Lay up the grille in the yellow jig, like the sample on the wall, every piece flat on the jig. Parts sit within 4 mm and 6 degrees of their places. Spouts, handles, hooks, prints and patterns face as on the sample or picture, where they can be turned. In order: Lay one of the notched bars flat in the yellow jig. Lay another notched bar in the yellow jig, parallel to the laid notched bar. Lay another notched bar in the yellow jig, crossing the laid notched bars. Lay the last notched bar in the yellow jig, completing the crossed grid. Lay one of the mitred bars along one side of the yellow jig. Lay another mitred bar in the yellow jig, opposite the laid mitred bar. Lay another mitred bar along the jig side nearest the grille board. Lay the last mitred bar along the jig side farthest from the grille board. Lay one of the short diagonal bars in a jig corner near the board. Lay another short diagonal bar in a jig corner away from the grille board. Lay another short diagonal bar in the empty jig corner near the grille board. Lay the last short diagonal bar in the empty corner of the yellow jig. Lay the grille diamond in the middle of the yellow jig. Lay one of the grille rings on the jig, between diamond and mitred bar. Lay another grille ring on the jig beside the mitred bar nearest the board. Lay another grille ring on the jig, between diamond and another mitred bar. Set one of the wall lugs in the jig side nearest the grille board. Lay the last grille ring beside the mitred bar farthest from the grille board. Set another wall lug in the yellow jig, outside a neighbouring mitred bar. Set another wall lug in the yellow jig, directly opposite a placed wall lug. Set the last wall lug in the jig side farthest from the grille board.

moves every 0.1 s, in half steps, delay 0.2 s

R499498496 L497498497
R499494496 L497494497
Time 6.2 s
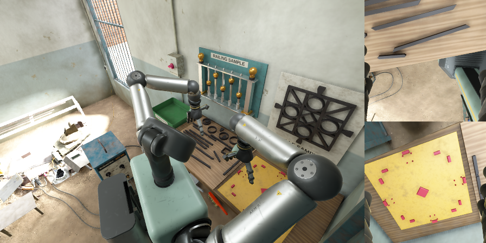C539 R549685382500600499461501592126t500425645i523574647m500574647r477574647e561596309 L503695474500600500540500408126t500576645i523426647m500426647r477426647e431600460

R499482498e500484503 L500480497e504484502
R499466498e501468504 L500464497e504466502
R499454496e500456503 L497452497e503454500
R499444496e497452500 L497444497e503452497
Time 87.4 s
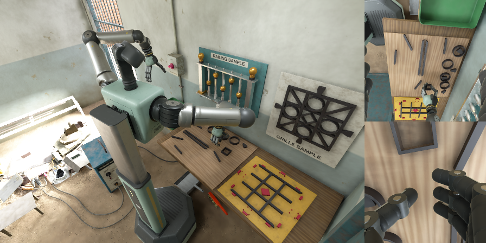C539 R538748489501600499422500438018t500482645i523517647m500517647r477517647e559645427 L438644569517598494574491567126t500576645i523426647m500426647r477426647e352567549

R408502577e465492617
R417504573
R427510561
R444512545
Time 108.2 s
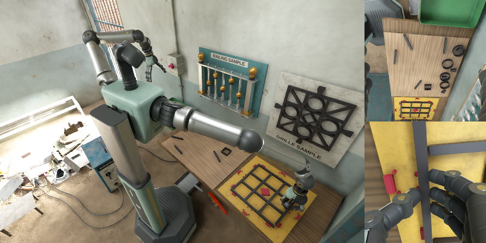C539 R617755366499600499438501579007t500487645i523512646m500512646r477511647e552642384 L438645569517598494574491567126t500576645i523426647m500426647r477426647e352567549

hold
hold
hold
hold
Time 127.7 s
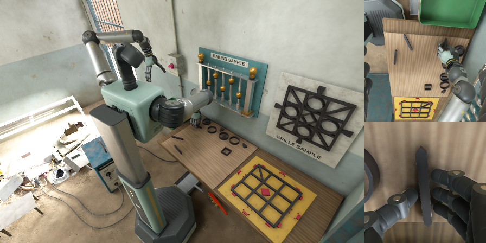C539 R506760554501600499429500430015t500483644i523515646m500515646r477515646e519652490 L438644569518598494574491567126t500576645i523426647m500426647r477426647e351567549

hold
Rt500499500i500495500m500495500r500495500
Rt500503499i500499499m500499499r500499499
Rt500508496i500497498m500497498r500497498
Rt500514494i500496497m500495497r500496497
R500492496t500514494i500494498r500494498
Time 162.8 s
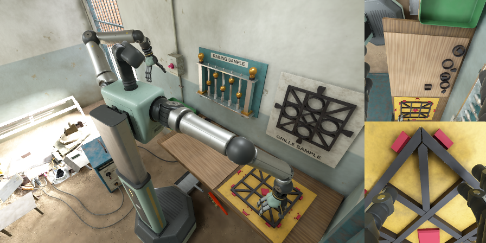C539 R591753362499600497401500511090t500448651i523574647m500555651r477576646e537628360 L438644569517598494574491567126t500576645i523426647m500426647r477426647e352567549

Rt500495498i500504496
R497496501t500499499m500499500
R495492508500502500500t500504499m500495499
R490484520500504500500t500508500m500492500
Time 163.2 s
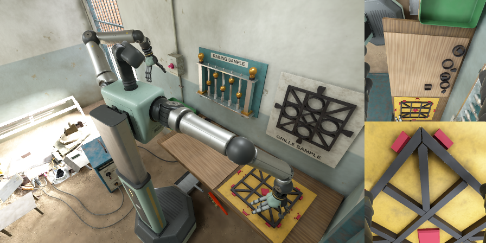C539 R591753362499600497401500511126t500425646i523600631m500573647r477602630e537628360 L438644569517598494574491567126t500576645i523426647m500426647r477426647e352567549

R484480542500508500500t500510499m500490499
R476480565500512500500t500510500m500490500
R469486584501514503500t500509500m500490500
R464488596501516503500t500507500m500490500
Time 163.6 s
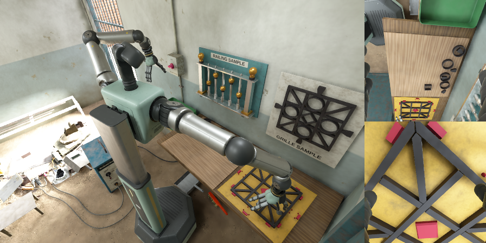C539 R590751367499600497401500514115t500432646i523599633m500565647r477603629e536627358 L438644569517598494574491567126t500576645i523426647m500426647r477426647e352567549

R464492603501518503500t500506500m500489500
R464494600502518501500t500506499m500489500
R463496602502518501500t500507499m500489500
R461498601501518503500t500508499m500489500
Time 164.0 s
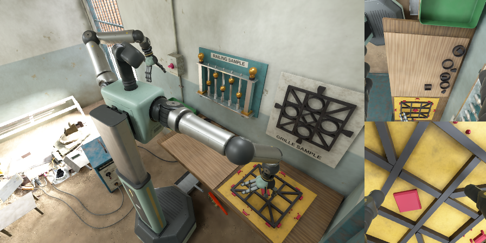C539 R583749386498600498403499526094t500441646i523599633m500553647r477603629e536627359 L438645569517598494574491567126t500576645i523426647m500426647r477426647e352567549

R463498602502518504500t500508500m500495500
R464498600502518501500t500508500m500495500
R463498602502518501500t500509500
R462498599502518501500t500505500m500499500
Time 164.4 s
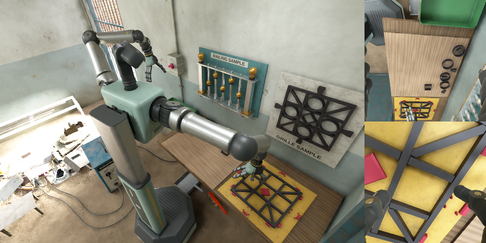C539 R576749408497600499408497539074t500449645i523599633m500541647r477603629e541629365 L438644569517598494574491567126t500576645i523426647m500426647r477426647e352567549

R462498599502518501500t500501500i500503497m500493499r500499501
R464496600501518503500t500498500i500504496m500499500r500499500e538516564
R463496602501518503500t500501500e537514570
R464496603502518501500t500505500e535510573
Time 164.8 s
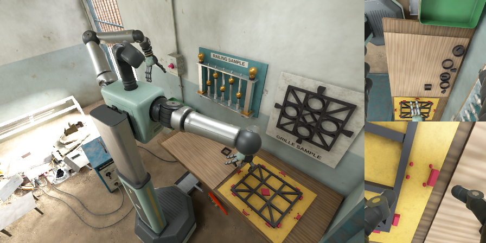C539 R568749430497600500414497551066t500455645i523599633m500538647r477603629e548632374 L438645569517598494574491567126t500576645i523426647m500426647r477426647e352567549

R461500601502518501500t500505500
R464502600502518501500t500501500m500498500
R464504596502518501500t500505499i500503498m500490498r500503498
R469506584502516501500t500502500i500504496m500501500r500504496
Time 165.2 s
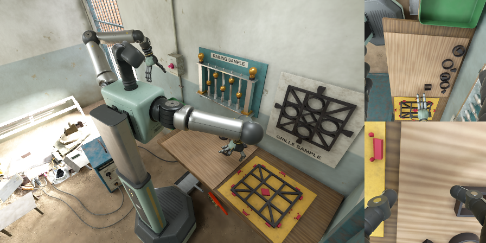C539 R561749452496600501421496562063t500457645i523598633m500538647r477598633e556635390 L438645569517598494574491567126t500576645i523426647m500426647r477426647e352567549

R474510564502512501500
R480512547502508501500i500503497r500503497
R491514522
R497516505
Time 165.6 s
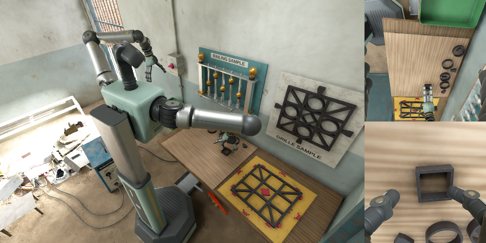C539 R555751471495600503429495570058t500460645i523601631m500536646r477601631e559639406 L438645569517598494574491567126t500576645i523426647m500426647r477426647e352567549

hold
R498502499
hold
hold
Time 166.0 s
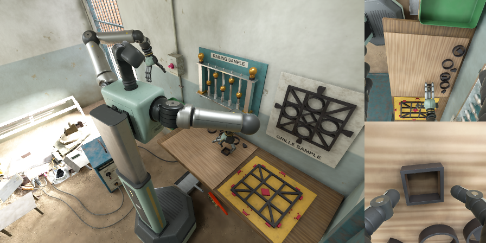C539 R553754474495600503430494572061t500460645i523603629m500538647r477603629e559641409 L438645569518598494574491567126t500576645i523426647m500426647r477426647e352567549

R498506499
R500514500
R501518498
R499516497
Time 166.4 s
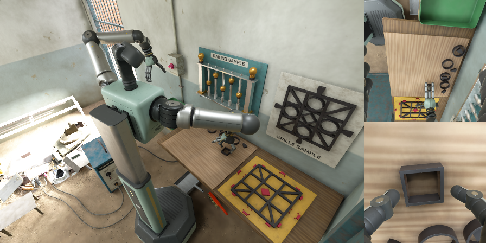C539 R553755474495600503430494571061t500460645i523603629m500538647r477603629e559642409 L438645569518598494574491567126t500576645i523426647m500426647r477426647e352567549

R497514498
R498508499
R498504499e501496506
hold
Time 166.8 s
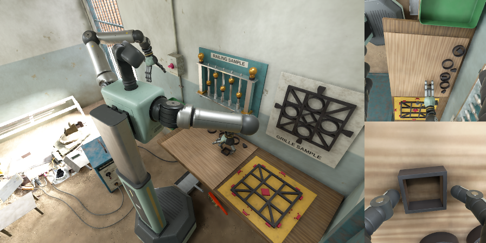C539 R554759474495600503430494571061t500460645i523603629m500538647r477603629e559643410 L438645569518598494574491567126t500576645i523426647m500426647r477426647e352567549

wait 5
R499498497
hold
hold
hold
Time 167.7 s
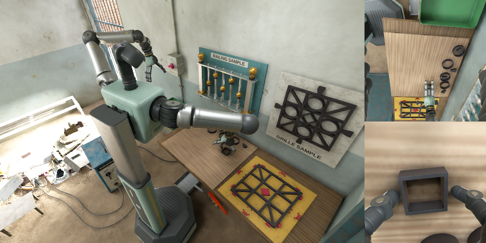C539 R554759474495600503430494571061t500460645i523603629m500538647r477603629e559643411 L438645569518598494574491567126t500576645i523426647m500426647r477426647e352567549

Rt500503500m500496500
R500500500t500505500m500495500
Rm500495500
R498500499t500505500m500495500
Rt500505500m500495500
Rt500502500m500497500
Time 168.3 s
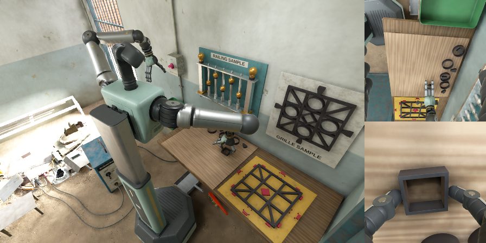C539 R554759474495600503430494571053t500464645i523603629m500534647r477603629e559643411 L438645569518598494574491567126t500576645i523426647m500426647r477426647e352567549

Rt500505499i500497503m500491498r500497503
Rt500509498i500494505m500484496r500494505
Rt500511498m500482496
Rt500512498i500494505m500482496r500494505
Ri500494505r500494505
R498496499i500493505r500493505
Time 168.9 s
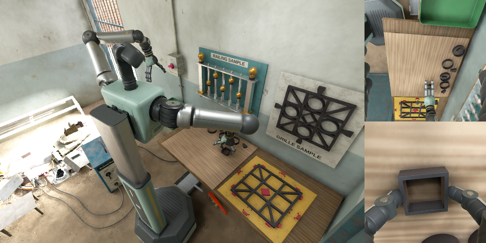C539 R554759474495600503430494571049t500465645i523598633m500532646r477598633e559643411 L438645569518598494574491567126t500576645i523426647m500426647r477426647e352567549

R498490499i500493505r500493505
R498482499i500493504r500493504
R498472499i500493504r500493504
R499464494
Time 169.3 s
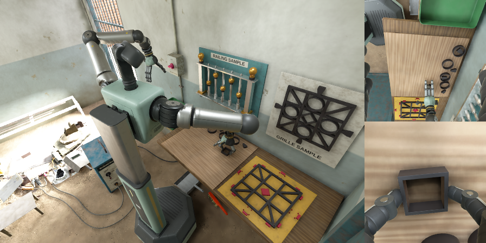C539 R554759474495600503430494571049t500465645i523591638m500532646r477591638e559643411 L438645569518598494574491567126t500576645i523426647m500426647r477426647e352567549

R510462476501496498500i500493503r500493503
R522466453502490497500
R534476427504482498500i500494503r500494503
R543484411503478499500
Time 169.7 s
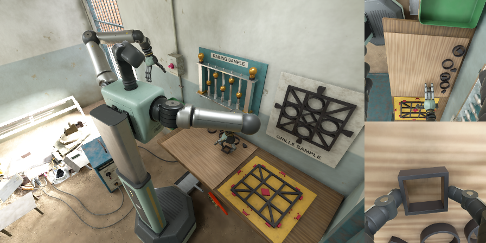C539 R555752472496600504429494571049t500465645i523584642m500532646r477584642e559640407 L438645569518598494574491567126t500576645i523426647m500426647r477426647e352567549

R548488403503478499500
R548492403504478498500
R547496405502476497500
R548498403502476497500
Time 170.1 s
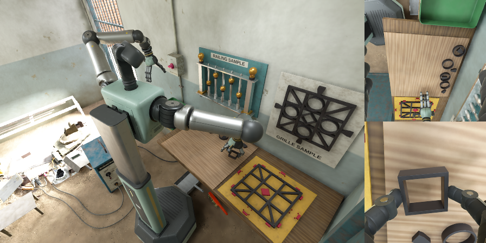C539 R564748454496600505420494559049t500465645i523578645m500532646r477578645e555635389 L438644569518598494574491567126t500576645i523426647m500426647r477426647e352567549

R547498405504476498500
R548498403504476498500
R547498405502478497500
R547498405502478497500
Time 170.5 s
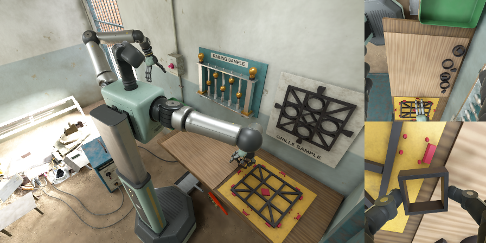C539 R574748434496600507411493544049t500465645i523578645m500532646r477578645e549632375 L438645569518598494574491567126t500576645i523426647m500426647r477426647e352567549

R546500404503476499500
R546502404503476499500
R543506411501478498500
R540508421502482497500
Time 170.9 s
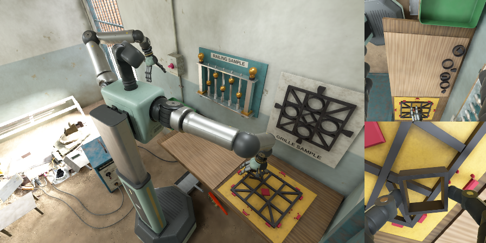C539 R585749413495600509404493528049t500465645i523578645m500532646r477578645e544630368 L438644569518598494574491567126t500576645i523426647m500426647r477426647e352567549

R529512438501486498500
R520516456501488498500
R508520479
R500518493
